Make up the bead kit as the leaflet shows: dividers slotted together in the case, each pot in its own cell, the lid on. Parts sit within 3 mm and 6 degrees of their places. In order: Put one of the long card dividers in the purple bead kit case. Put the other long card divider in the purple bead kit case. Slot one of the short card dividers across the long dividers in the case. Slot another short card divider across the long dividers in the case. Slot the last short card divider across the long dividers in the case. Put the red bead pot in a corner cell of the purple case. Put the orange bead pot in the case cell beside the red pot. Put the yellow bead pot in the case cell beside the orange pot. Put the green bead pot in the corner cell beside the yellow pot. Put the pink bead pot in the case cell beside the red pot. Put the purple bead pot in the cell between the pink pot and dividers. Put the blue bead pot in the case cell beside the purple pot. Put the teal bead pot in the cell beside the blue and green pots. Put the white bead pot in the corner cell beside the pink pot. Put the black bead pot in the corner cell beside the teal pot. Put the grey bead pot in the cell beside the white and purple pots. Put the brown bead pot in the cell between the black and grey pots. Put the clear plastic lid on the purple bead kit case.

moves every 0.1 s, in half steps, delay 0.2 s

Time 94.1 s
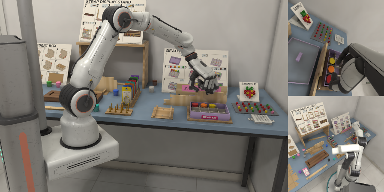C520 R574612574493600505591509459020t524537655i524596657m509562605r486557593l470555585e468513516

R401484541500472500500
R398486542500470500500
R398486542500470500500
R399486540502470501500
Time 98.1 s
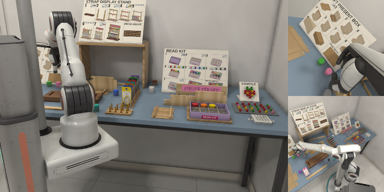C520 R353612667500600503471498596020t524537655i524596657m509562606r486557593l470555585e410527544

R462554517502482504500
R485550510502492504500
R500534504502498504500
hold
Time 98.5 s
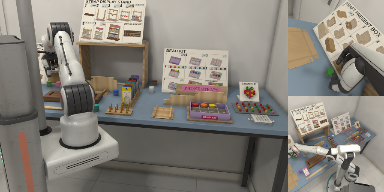C520 R340623672499600503456497589020t524537655i524596657m509562606r486557593l470555585e405536551

R504502500
hold
hold
hold
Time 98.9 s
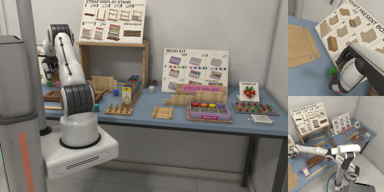C520 R341626672498600504455495589020t524537655i524596657m509562606r486557593l470555585e406536551

hold
R503500499
hold
R503498499
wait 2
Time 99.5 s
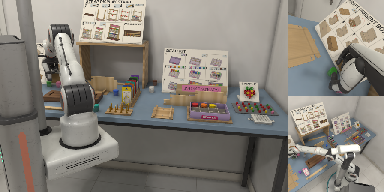C520 R341626672498600504455495589020t524537655i524596657m509562606r486557593l470555585e406536552

R504504500
R506510501
R506514501
R503516502
R503514499
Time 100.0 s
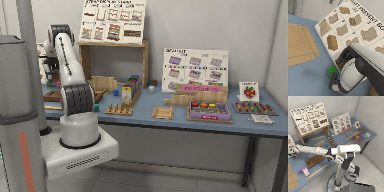C520 R342628673498600504455495589020t524537655i524596657m509562606r486557593l470555585e406537552

R501510498
hold
R501500498
hold
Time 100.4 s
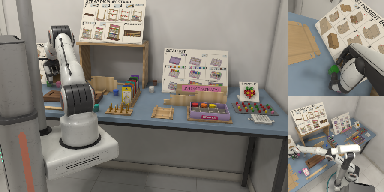C520 R342631673498600504455495589020t524537655i524596657m509562606r486557593l470555585e406538553

R501498498
Rt500503500i500497500
Rt500505500i500495500
Ri500495500
Ri501495500
Ri501495500
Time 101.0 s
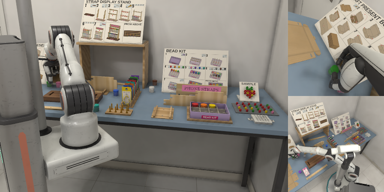C520 R342631673498600504455495589014t524541655i524592657m509562605r486557593l470555585e406538553

Rt500498499i500499499
Rt500501498i500498498m500500498r500500498l500501498
Ri500498498m500499495r500500496l501500496
R501496498t501504499i501496499r500500496l501501496
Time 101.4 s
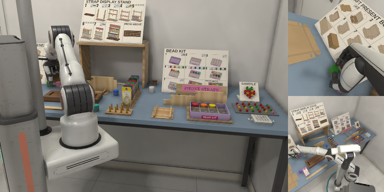C520 R342631673498600504455495589013t524541654i525589656m509562605r486557593l470556584e406538553

R501484498m500500495r500500496l501501496
R501468498m500500495r500500496l501501496
R507448497500502500500i500496499m500500496r500501496
R516438493500504500500m500500496r500501496l500501497
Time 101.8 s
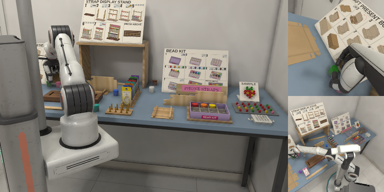C520 R342628673498600504455495589013t524541654i525589656m509561598r486557587l470557578e406537552

R541436482502508501500m500501496r500501497l500501497
R566442472500512500500
R584452464500514500500m500502498r499502498l500501499
R594464463500514500500
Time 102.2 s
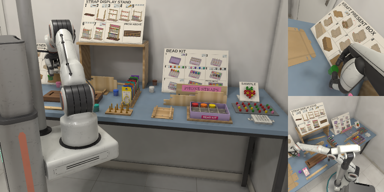C520 R350615670497600505461494592013t524541654i525589657m509562593r486558583l470558575e411528545

R598472461500514500500
R599478459498514499500
R599482459498516499500
R599482459498516499500
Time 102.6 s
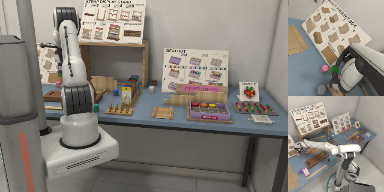C520 R371608661497600507471493596014t524541654i525589657m509563592r485560582l469559574e420516533

R601482460498514499500
R599484459498514499500
R599486459498514499500
R599486459498514499500
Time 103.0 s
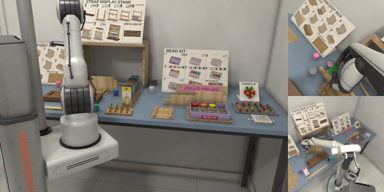C520 R392604653497600508483492598014t524541654i525589657m509563592r485560582l469559574e428508520

R601486460499514497500
R601486460499514497500
R602486458498516499500
R599486459498516499500
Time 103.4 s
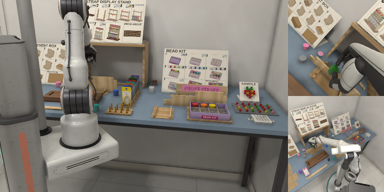C520 R414601644498600509493491599014t524541654i525589657m509563592r485560582l469559574e434504508

R602486458499514497500
R601488460499514497500
R601488460498514499500
R602488458498516499500
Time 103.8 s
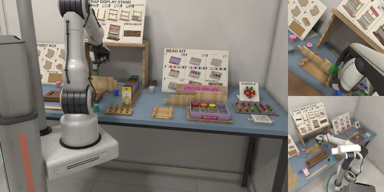C520 R436598635498600509505491599014t524541654i525589657m509563592r485560582l469559574e436502498

R602488458499516497500t499503499i501496498
R602488458499514497500
R602488458499514497500
R602490458500516500500
